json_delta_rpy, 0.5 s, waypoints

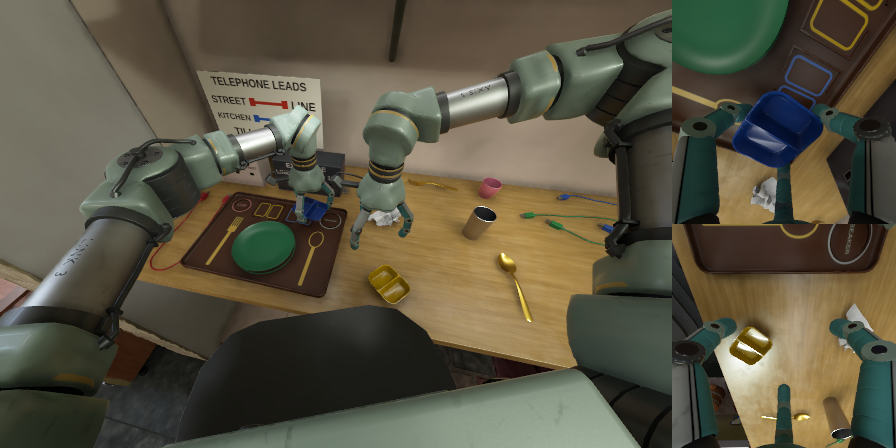R 424 -149 930, 0 0 -100, 61 -79 0, 114, tips 0 -67 147, 56 32 147, -56 32 147. L 582 -6 859, 0 0 -100, 83 55 1, 77, tips 0 44 146, 39 -23 146, -43 -26 147. Base. Head -9 49. Camera 104 -12 1326, 65 -10 -75, -15 -99 0

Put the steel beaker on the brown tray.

{"right": {"position": {"x": 11.0, "y": -98.8, "z": -5.3}, "rotation": {"roll": -0.1, "pitch": 0.1, "yaw": 0.0}, "grip": 0.58, "thumb": {"thumb_x": 0.0, "thumb_y": 13.6, "thumb_z": 0.0}, "index": {"index_x": -15.3, "index_y": -8.9, "index_z": -0.1}, "middle": {"middle_x": 15.3, "middle_y": -8.9, "middle_z": -0.1}}, "left": {"position": {"x": -106.4, "y": -78.5, "z": 4.9}, "rotation": {"roll": -0.3, "pitch": 0.3, "yaw": -15.2}, "grip": 0.74, "thumb": {"thumb_x": 0.0, "thumb_y": 14.8, "thumb_z": 0.0}, "index": {"index_x": 11.9, "index_y": -6.7, "index_z": 0.0}, "middle": {"middle_x": -11.2, "middle_y": -5.9, "middle_z": 0.0}}, "base": {"forward": -0.1, "left": 0.0, "turn_left": 0.0}, "head": {"pan": -0.1, "tilt": 0.0}}
